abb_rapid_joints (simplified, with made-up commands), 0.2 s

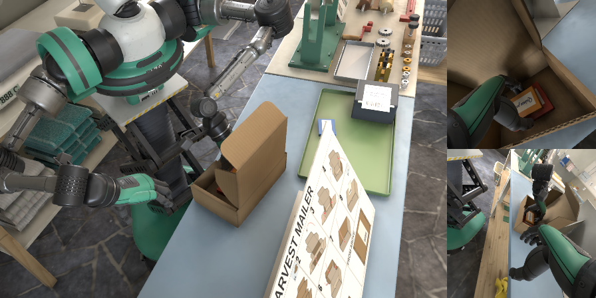R joints 50 66 -26 102 -72 93 122, 443 -284 124, -1 0 -100, 3 100 0, 70, tips 15 4 124, 21 90 125, 4 89 125, -13 90 122, -28 92 108. L joints 107 17 -109 106 57 -81 108, 486 -28 30, -1 0 -100, -98 -21 1, 68, tips 15 -6 125, 23 -90 126, 6 -87 125, -10 -40 64, -22 -39 57. Torso joints 225. Base. Camera 938 -422 784, -54 42 -73, 68 72 -9
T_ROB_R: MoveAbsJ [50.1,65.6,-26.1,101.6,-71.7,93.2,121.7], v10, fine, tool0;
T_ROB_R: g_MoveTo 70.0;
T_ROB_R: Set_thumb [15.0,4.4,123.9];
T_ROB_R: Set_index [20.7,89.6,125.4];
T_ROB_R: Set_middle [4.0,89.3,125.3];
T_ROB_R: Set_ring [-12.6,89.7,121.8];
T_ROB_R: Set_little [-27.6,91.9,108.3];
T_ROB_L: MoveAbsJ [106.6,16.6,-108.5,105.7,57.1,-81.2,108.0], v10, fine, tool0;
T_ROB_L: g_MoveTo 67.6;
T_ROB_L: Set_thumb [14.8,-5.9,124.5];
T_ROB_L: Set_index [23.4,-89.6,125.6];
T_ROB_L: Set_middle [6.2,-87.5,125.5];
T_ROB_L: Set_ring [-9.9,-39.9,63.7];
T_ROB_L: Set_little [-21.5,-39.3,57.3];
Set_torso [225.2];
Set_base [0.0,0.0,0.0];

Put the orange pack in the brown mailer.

T_ROB_R: MoveAbsJ [50.2,65.4,-26.3,101.4,-71.8,93.3,121.7], v10, fine, tool0;
T_ROB_R: g_MoveTo 70.2;
T_ROB_R: Set_thumb [14.9,4.7,123.9];
T_ROB_R: Set_middle [4.0,89.4,125.3];
T_ROB_R: Set_ring [-12.6,89.9,121.8];
T_ROB_R: Set_little [-27.6,92.0,108.3];
T_ROB_L: MoveAbsJ [106.4,16.5,-108.7,105.5,56.8,-81.1,108.1], v10, fine, tool0;
T_ROB_L: g_MoveTo 50.8;
T_ROB_L: Set_thumb [15.3,-16.4,124.4];
T_ROB_L: Set_index [23.4,-84.0,125.5];
T_ROB_L: Set_middle [6.3,-83.1,125.0];
T_ROB_L: Set_ring [-9.9,-41.0,62.5];
T_ROB_L: Set_little [-20.8,-39.4,56.4];
Set_base [-0.2,0.0,0.0];
